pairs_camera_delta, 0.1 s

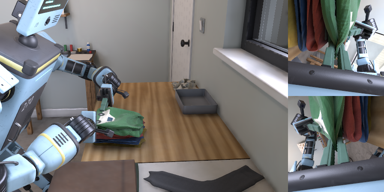R -195 115 1101, 4 4 100, -2 100 -4, 8. L -182 64 1232, -10 65 -75, -3 -76 -65, 8. Base. Camera 602, 0 -93 -36

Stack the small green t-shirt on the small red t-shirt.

R: position x=+0 y=+4 z=+1 grip=+1 | L: position x=+0 y=+5 z=+2 grip=-1 | base forward=+0 left=+0 turn_left=+0.0
